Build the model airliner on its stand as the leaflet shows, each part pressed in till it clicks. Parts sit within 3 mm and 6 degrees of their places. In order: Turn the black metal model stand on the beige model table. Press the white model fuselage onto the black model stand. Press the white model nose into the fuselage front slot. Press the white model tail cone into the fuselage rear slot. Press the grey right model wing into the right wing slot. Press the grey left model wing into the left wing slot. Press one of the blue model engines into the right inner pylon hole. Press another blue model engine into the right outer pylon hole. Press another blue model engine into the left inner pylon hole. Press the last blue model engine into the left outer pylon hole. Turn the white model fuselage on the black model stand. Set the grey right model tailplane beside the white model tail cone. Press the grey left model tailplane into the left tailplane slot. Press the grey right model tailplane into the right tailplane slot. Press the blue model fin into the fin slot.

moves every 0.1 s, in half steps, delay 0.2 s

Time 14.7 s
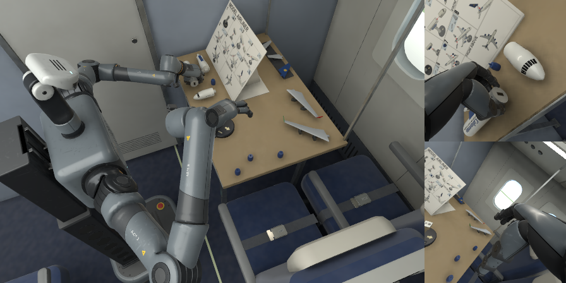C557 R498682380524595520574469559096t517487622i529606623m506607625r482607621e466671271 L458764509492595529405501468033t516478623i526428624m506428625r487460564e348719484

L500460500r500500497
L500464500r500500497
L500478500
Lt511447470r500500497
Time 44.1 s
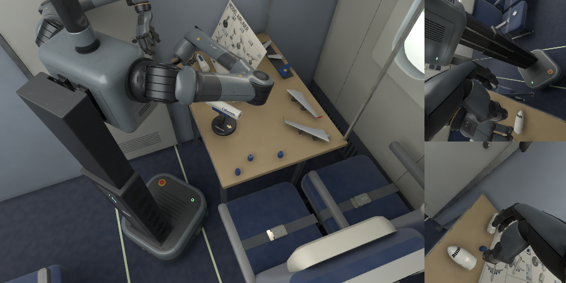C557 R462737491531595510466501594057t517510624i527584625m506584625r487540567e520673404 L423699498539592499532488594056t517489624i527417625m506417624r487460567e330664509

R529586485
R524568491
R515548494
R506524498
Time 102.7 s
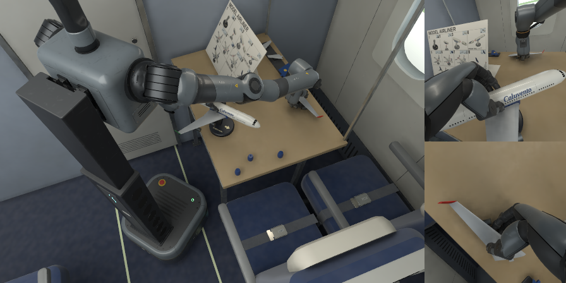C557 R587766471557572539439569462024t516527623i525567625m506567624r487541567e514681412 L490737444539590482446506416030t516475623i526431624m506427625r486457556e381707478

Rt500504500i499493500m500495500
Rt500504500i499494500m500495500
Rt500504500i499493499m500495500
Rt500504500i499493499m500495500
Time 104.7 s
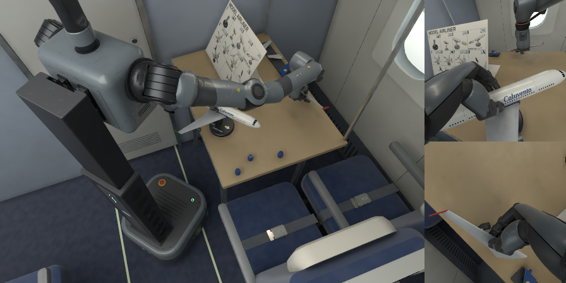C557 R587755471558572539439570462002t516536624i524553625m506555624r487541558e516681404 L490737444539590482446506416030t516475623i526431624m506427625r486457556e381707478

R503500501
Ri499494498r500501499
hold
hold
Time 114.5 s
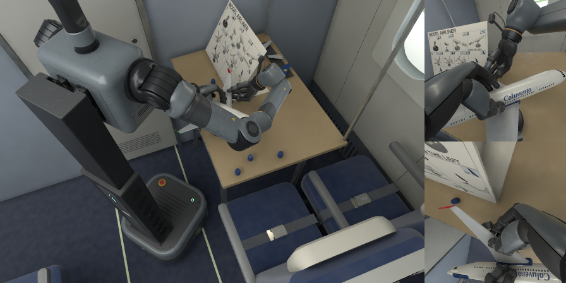C557 R503742466403524510525596514004t517536623i524557626m506557625r486543556e509693375 L489738444539591483446507416049t517485623i527420625m506419624r487460564e381708478

R501500504i501510499r500497506 Lt500498500i500503500m500502500
Rt499497501i501509499r500498507 Lt500497500
R505502502m500501500r500499505 L501498502e505496507
R522500503r500500504 L496486501
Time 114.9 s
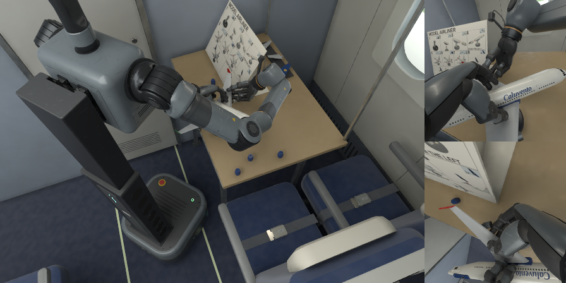C557 R503741466404524510525596514016t517530623i525564624m506563625r487541561e509693375 L489738444539591483446507416059t517492624i527416625m506416624r487460566e381708478

R541498502i500502501 L492474503t500499500
R546498504i500500501 L491466505
R541500502i500496501r500500501 L491462505
R525500499i500495501 L491464503
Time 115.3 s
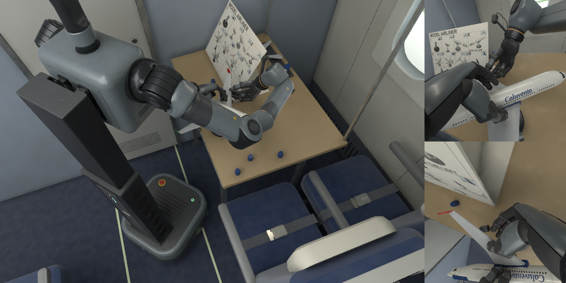C557 R510741466403524510525596514019t517530623i525568624m506563625r487540566e511692378 L488733444539590483446507416057t517490624i527417625m506417624r487460566e381707479

L492472501
Ri500498500 L496484499
hold
hold
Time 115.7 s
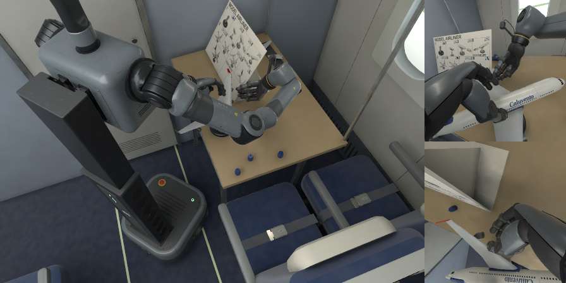C557 R514741466403524510525596514016t517530623i525564625m506563625r487540567e512691380 L487727445539590483446507416056t517490624i527417625m506417624r487460566e381707480

hold
Rt500499501i500502501m500499499
Rt500490502i501512503m500493494
Rt500475502i503527502m500482477
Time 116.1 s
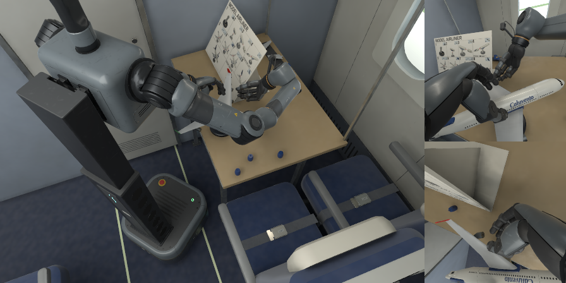C557 R514741466403524510525596514017t517530624i525564625m506563624r487540567e512691380 L487727444539591483446507416056t517490624i527417625m506417624r487460566e381707480

Rt500464499i503536499m500482463
Rt500466496i503530496m500488462
Rm500499474
Rm500500487
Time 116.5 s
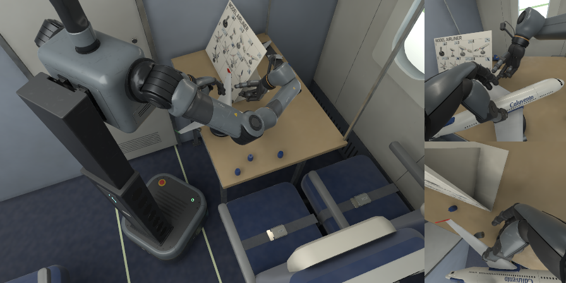C557 R514741466404524510525596514057t517498625i528599626m506543589r487540567e512691380 L487727444539591483446507416056t517490624i527417625m506417624r487460566e381707480

Rm500500494
hold
Rm500500499
hold
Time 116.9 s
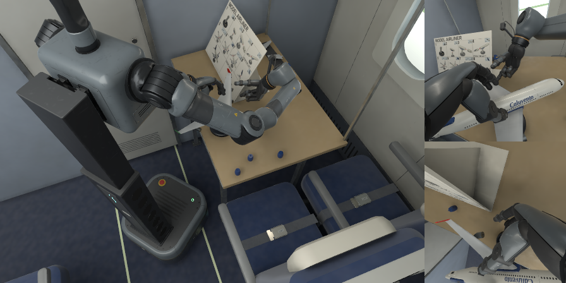C557 R514741466403524510525596514068t517487622i529601625m506544575r487540567e512691380 L487727444539591483446507416056t517490624i527417625m506417624r487460566e381707480

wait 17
R508480499496504501500t500510502i500499500
R516460496493508505500t500515502i499494500
R523444492492514507500t500518502i499491500
R524438485489518510500t500514501i499492499
R529428474484524514500t500513500i499492499e508482476
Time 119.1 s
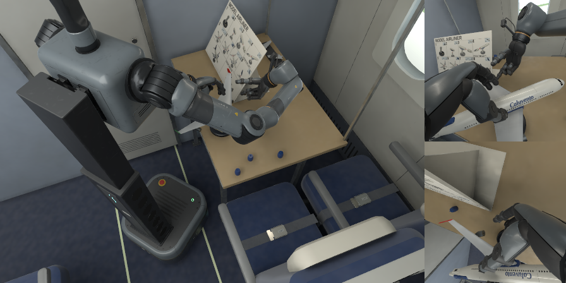C557 R516736466404522514524597510055t517498623i528596626m506544575r487540567e513689378 L487727444539590483446507416056t517490624i527417625m506417624r487460566e381707480

R535422462479530518500t500513500i499491500
R535426449474536522500t500512500i499489500
R529436438471538526500i499489500
R524450432469538526500t500501500i499489500
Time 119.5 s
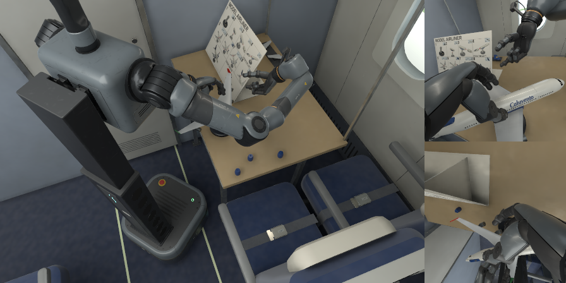C557 R523720460406515531513599493034t517514624i527585625m506544575r487540567e515684370 L487727445539590483446507416056t517490624i527417625m506417624r487460566e381707480

R519464429469538526500t500499500i499495500e494462432
R514476427469538526500t500501500i500496500e489460429
R509486424469538526500t500502499i499495499e481468430
R504496424469538526500t501513498i499486497m500500497r500500498
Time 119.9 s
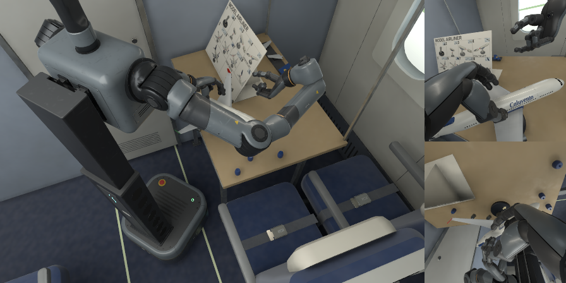C557 R529709444419508558486594468024t517518624i526574625m506544575r487540567e514676356 L487727444539590483446507416056t517490624i527417625m506417624r487460566e381707480

R502502423467538527500t500503499i500497499m500500499r500500499
R500506423467536527500t500499500i500504500m500500501r500500501
R497512422467536527500m500500502r500500501
R493518424467534527500m500500501
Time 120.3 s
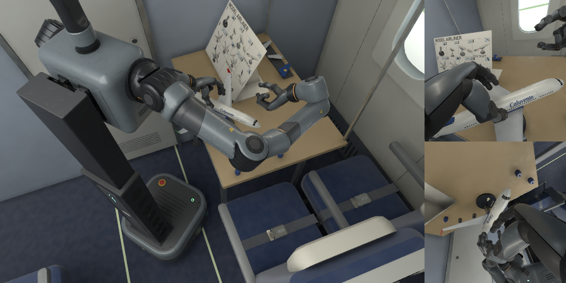C557 R530709428437510577458579455015t517524623i525568624m506544574r487540566e507671342 L487727444539590483446507416056t517490624i527417625m506417624r487460566e381707480

R491524422467534527500
R488530426467534527500i500500501
R486534426468536529500
R482538428468534529500
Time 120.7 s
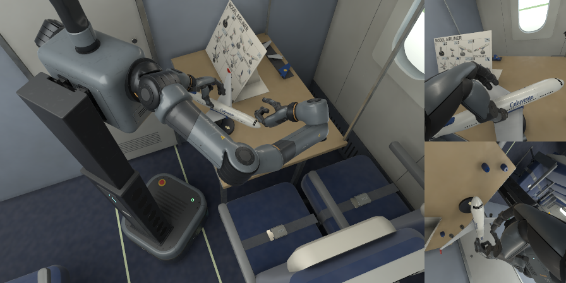C557 R529714412456520588432556453021t517521623i526572625m506544575r487540567e499666331 L487727444539590483446507416056t517490624i527417625m506417624r487460566e381707480

R480542428466534529500
R477546432465534528500
R474550435465534528500e461500474
R469558439466532529500e460508478
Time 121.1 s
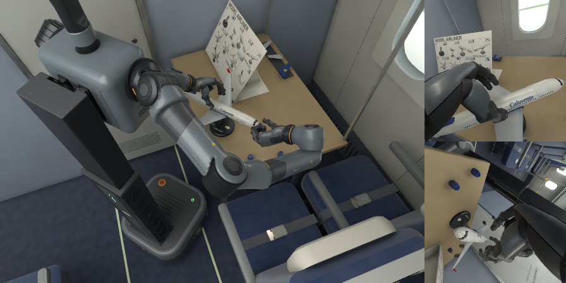C557 R526723399472533590413532462021t517520623i526572625m506544575r487540567e491664323 L487727444539591483446507416056t517490624i527417625m506417624r487460566e381707480

R467564444468532529500
R462570450468534529500
R456574456468534529500
R452574469469530526500
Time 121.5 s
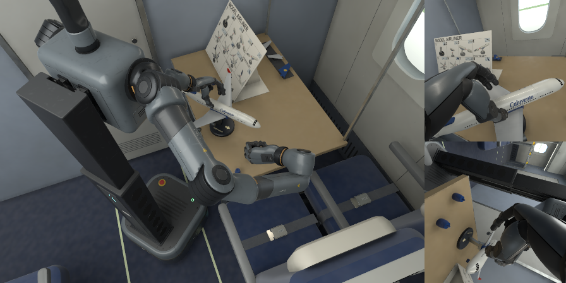C557 R519738384487553584401501484021t517520623i526572625m506544575r487540567e483665319 L487727444539591483446507416056t517490624i527417625m506417624r487460566e381707480

R454570479472526523500
R462556490480518516500
R472540500487512511500
R485522501
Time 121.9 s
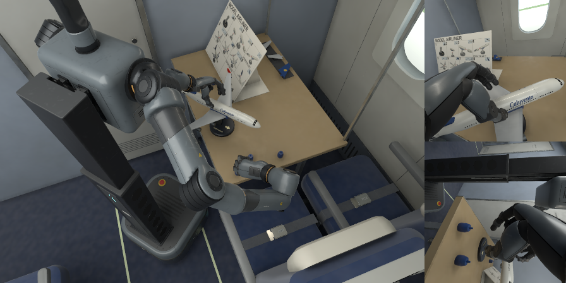C557 R511752379492566575401484504021t517520623i526572625m506544575r487540567e479668318 L487727444539591483446507416056t517490624i527417625m506417624r487460566e381707480

R494506502498502501500
hold
R500498500500500500500
R500502500
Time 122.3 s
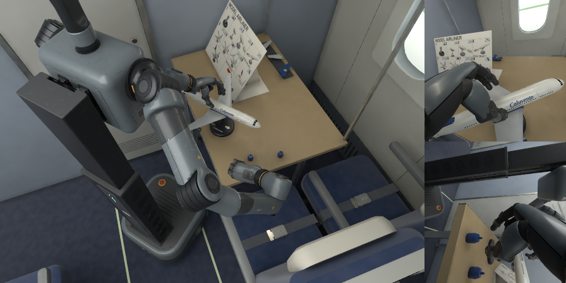C557 R508756379493568573402481508021t517520623i526572625m506544575r487540567e478669318 L487727444539591483446507416056t517490624i527417625m506417624r487460566e381707480

R499520503
R499538503501502497500
R497542503
R498536505
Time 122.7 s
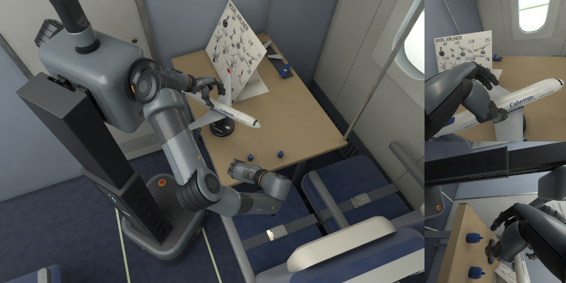C557 R508759379493568573402481508021t517520623i526572625m506544575r487540567e478672319 L487727444539590483446507416056t517490624i527417625m506417624r487460566e381707480

R498530505
R499524504
R499514503
hold
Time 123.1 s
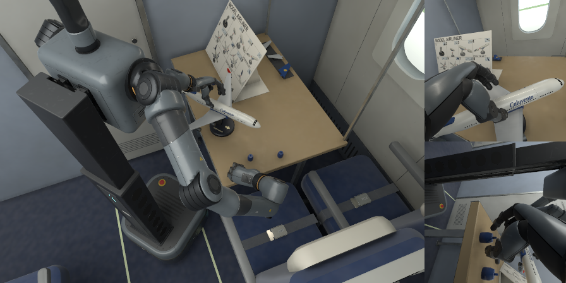C557 R508767380494568573402482509021t517520623i526572625m506544575r487540567e478677322 L487727444539591483446507416056t517490624i527417625m506417624r487460566e381707480

hold
Rt500502501i500496500
Rt500504501i499494500
Rt500505500i499494499
Rt500506500i499493500
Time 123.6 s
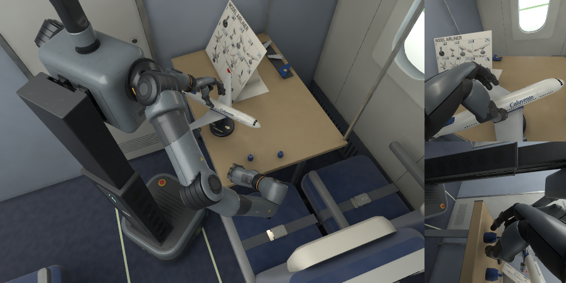C557 R508768380494568573402482509018t517522624i525569625m506544575r487540567e479678322 L487727444539591483446507416056t517490624i527417625m506417624r487460566e381707480

Rt500506500i499494500
hold
Rt500501499i500498499
Rt501504498i500495498m500500498r500500498
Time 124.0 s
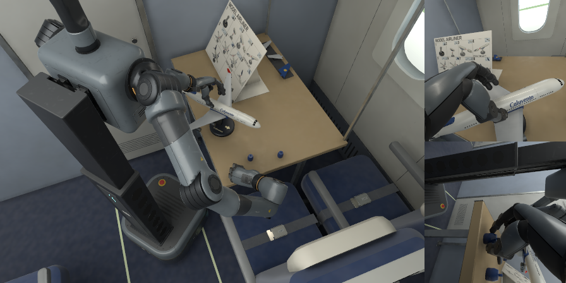C557 R508768380494568573402482509010t517527624i525563626m506544575r487540567e479678322 L487727444539591483446507416056t517490624i527417625m506417624r487460566e381707480

R500498500m500500497r500500497
R500492500t501506499i500494499
R500482500m500500497r500500497
R500470500m500500497
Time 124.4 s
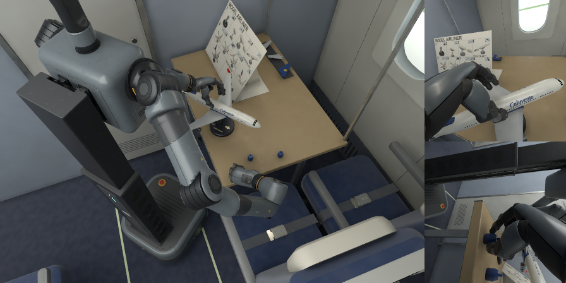C557 R508768380494568573402482509010t517527623i525562625m506544573r487540564e478677322 L487727444539591483446507416056t517490624i527417625m506417624r487460566e381707480

R500462500r500501498
R500460500
R500466500
R500480500
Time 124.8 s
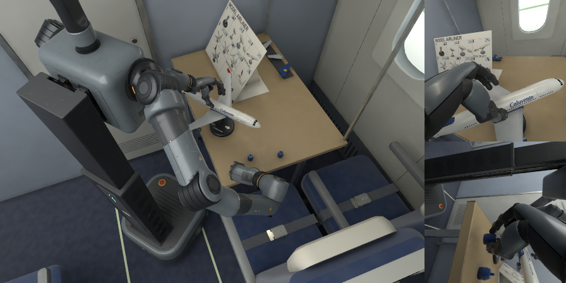C557 R508761380494568573402482509009t517527624i525562625m506544570r487541562e478672319 L487727444539591483446507416056t517490624i527417625m506417624r487460566e381707480

hold
hold
hold
R516484492494502500500
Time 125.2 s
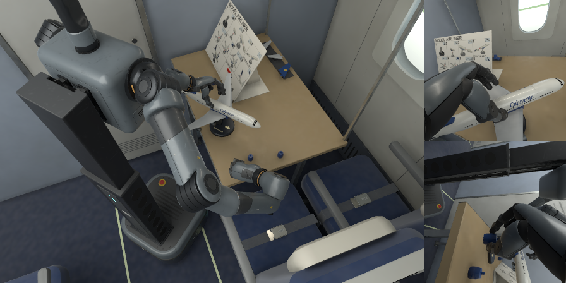C557 R508757380494568573402482509009t517527624i525562625m506544570r487541562e477670318 L487727444539591483446507416056t517490624i527417625m506417624r487460566e381707480

R534466483485502499500
R556452484472500500500
R573446495462500501500
R584450514453502500500
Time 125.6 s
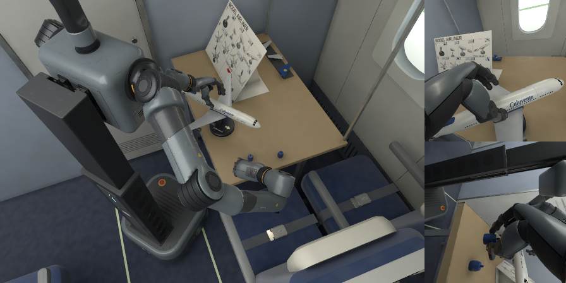C557 R515751377495576565402484512009t517527624i525562625m506544570r487541562e482663318 L487727444539590483446507416056t517490624i527417625m506417624r487460566e381707480

R585460535449502500500
R581472553445500501500
R574484562448500502500
R564494564451502501500
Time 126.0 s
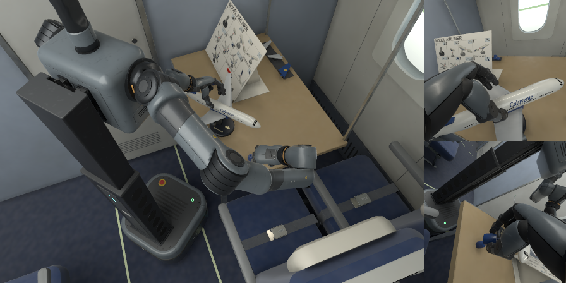C557 R532743383495594533402489518009t517527624i525562625m506544570r487541562e499653328 L487727444539591483446507416056t517490624i527417625m506417624r487460566e381707480

R550502561457502499500e557530573
R542510561459502498500e543554571
R534520569460502500500
R531526574460500500500
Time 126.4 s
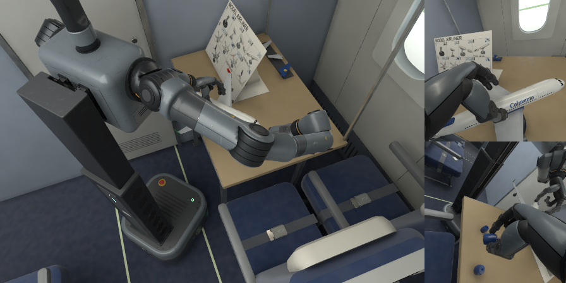C557 R545744396495600496403496523009t517527624i525562625m506544570r487541562e513658345 L487727444539591483446507416056t517490624i527417625m506417624r487460566e381706480

R523536579461500497500
R513548582461500497500
R500556577465500498500
R489558568470500498500
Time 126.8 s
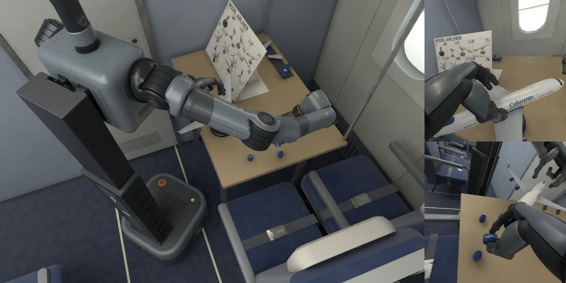C557 R549753411495594466403503523009t517527624i525562625m506544570r487541562e520673368 L487727444539591483446507416056t517490624i527417625m506417624r487460566e381706480

R483554551478500497500
R481544537485500499500
R484536525491500499500
R485530518493500498500
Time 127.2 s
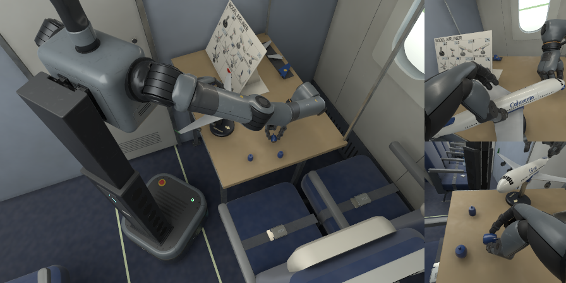C557 R545764421495587452403507523009t517527624i525562625m506544570r487541562e518681390 L487727445539591483446507416056t517490624i527417625m506417624r487460566e381706480

R491518510
hold
R500500500
R500500500
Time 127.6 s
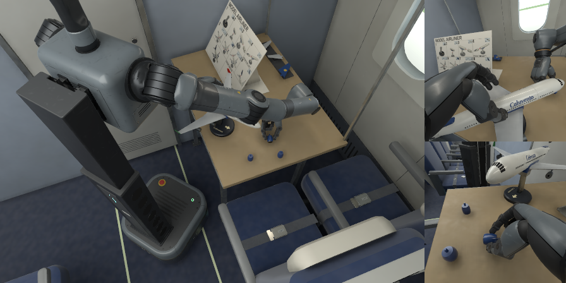C557 R544767422495586450403508523009t517527624i525562625m506544570r487541562e516684395 L487727445539591483446507416056t517490624i527417625m506417624r487460566e381706480

hold
hold
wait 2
R497498499
hold
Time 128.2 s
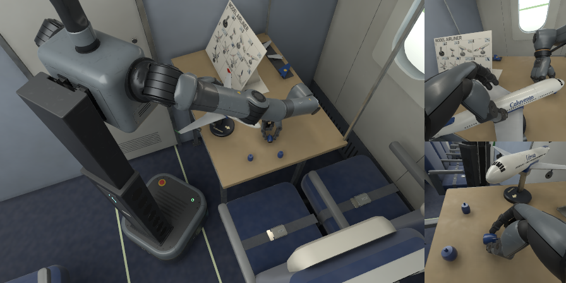C557 R544767422495586450403508523009t517527624i525562625m506544570r487541562e516684395 L487727444539591483446507416056t517490624i527417625m506417624r487460566e381706480

hold
R500504500
R500508500t501503500i500496499m500500499
R500506500t500501500i500499500m500500499
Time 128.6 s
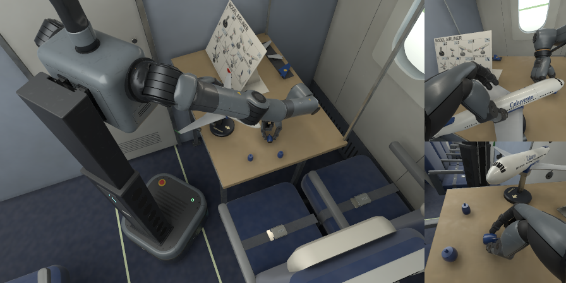C557 R544767422495586450403508523009t517527624i525562625m506544570r487541562e516684394 L487727444539591483446507416056t517490624i527417625m506417624r487460566e381706480

R500502500t500499500i500501500m500500501
Ri500501500m500500501
Rt500498500i500502500
Rt500498500i500503500
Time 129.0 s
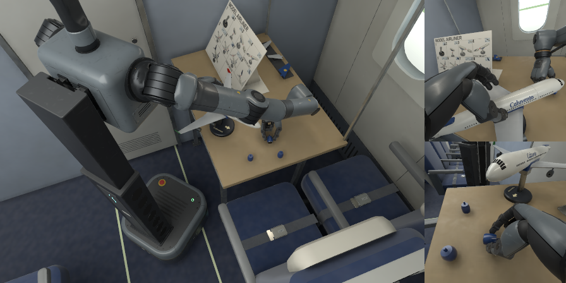C557 R544768422495586450403508523011t516526624i525564626m506544570r487541562e516684395 L487727444539591483446507416056t517490624i527417625m506417624r487460566e381706480

Rt500495500i500507500r500500501
Rt501495500i501508500m500500503r500499503
Rt500497500m500500504r500499504
Ri500502500
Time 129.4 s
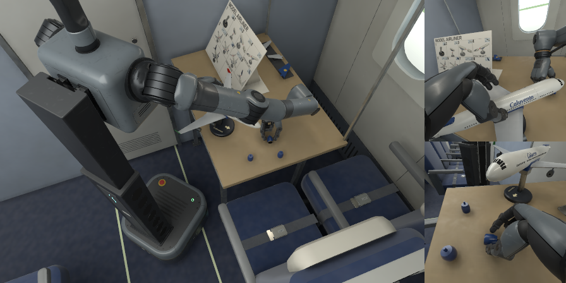C557 R544768422495586450403508523018t516522624i526569626m506544570r487541563e516684395 L487727444539591483446507416056t517490624i527417625m506417624r487460566e381706480

Rm500500502r500500502
hold
Rm500500501r500500501
hold
Rt500499500i500501500
R499496498511500500500i500502500
R501492496526500501500
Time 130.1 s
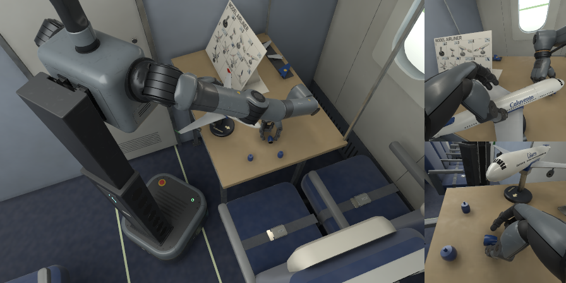C557 R544768422495587451403508523021t516520624i526572626m506544575r487540566e516684395 L487727444539591483446507416056t517490624i527417625m506417624r487460566e381706480

R500488489540500500500
R500488487549500499500
R500488487553500500500
R500488487553500500500
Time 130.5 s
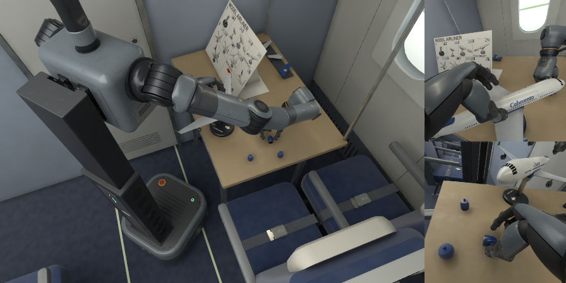C557 R544767422496596474403502524022t516520624i526573626m506544575r487540566e517682379 L487727444539591483446507416056t517490624i527417625m506417624r487460566e381706480

R500490489555500499500
R500494489555500499500
R500498489555500499500
R500500489553500500500
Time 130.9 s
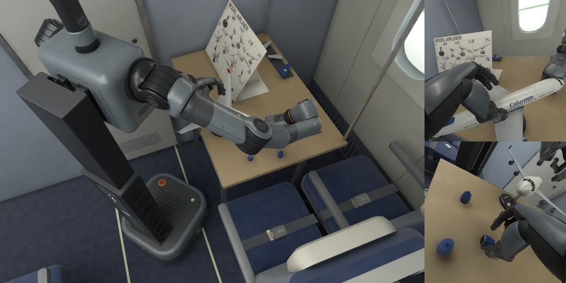C557 R544764421497598519403492522022t516520624i526573626m506544575r487540566e514681362 L487727444539590483446507416056t517490624i527417625m506417624r487460566e381706480

R502502489549500499500
R503504490544500499500
R500504494536500500500
R499504496525500499500
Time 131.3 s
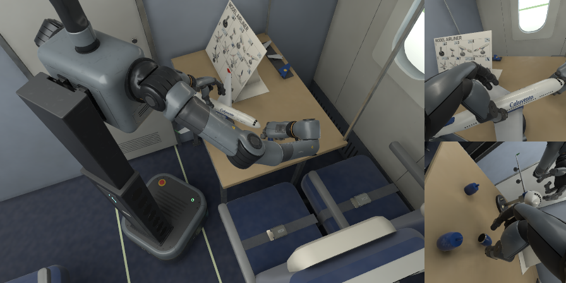C557 R545764420497585552403486518022t516520624i526573626m506544575r487540566e508685354 L487727444539591483446507416056t517490624i527417625m506417624r487460566e381706480

R499502498513500500500
hold
hold
R499500503500500500500
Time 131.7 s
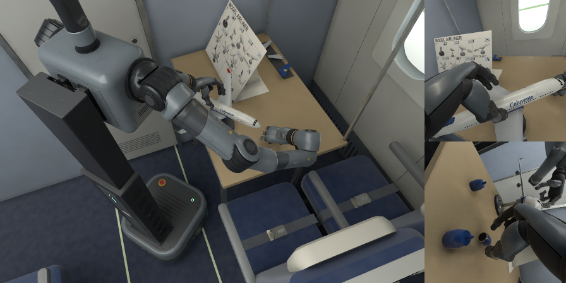C557 R544765419497581559403484516022t516520624i526573626m506544575r487540566e506687353 L487727444539591483446507416056t517490624i527417625m506417624r487460566e381706480

R500502500i500499500
R503512497499498498500
R505520492499496498500t500504500i499495499
R506518493t500506500i499492500
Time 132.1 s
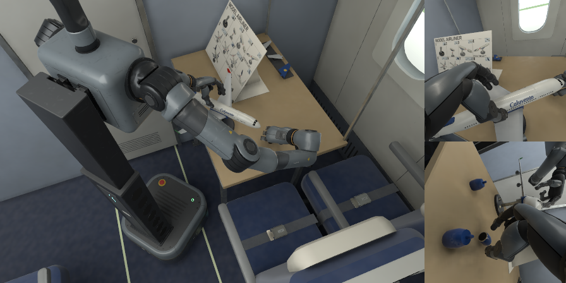C557 R545766419497581559402485515022t516520624i526573626m506544575r487540566e506687354 L487727444539591483446507416056t517490624i527417625m506417624r487460566e381706480

R504510499i499493500
R500504500499500498500t500505500i499494500
R497502499t500505500i499493500
R497500499i499493500
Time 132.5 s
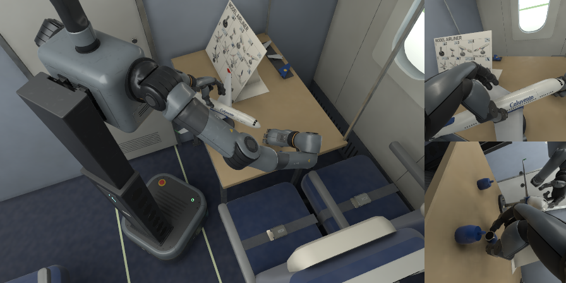C557 R546768419497581559402485515012t516526624i525565625m506544575r487540566e506689357 L487727444539591483446507416056t517490624i527417625m506417624r487460566e381706480

Rt501510497i499488496
Rt505532487i498468483m500500497r500500498
Rt508549471i496454465r500500497
Rt511553466i496453461m500500497
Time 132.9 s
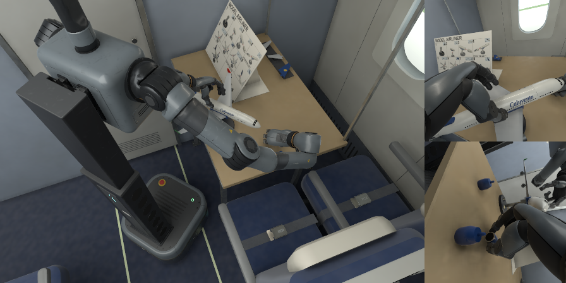C557 R545768418497581559402486515008t515527623i525561625m506544574r487540566e506689356 L487727444539591483446507416056t517490624i527417625m506417624r487460566e381706480

R500498500t514553466i496451460m500500497r500500497
R500490500t520547470m500500497r500500497
R500480500t523541474i496448459m500500497
R500470500t524537476i496446457m500500497r500500497e498492482
